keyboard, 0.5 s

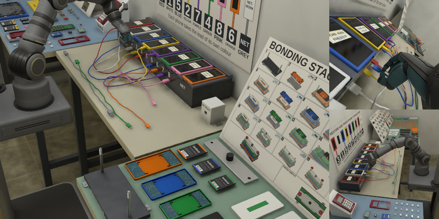R -150 720 1669, 16 98 9, 48 0 -88, 0, tips 15 32 91, 16 45 92, 6 37 58. Base. Camera 802, 1 54 84, 100 -2 0

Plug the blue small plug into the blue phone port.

> d7 r4 w4
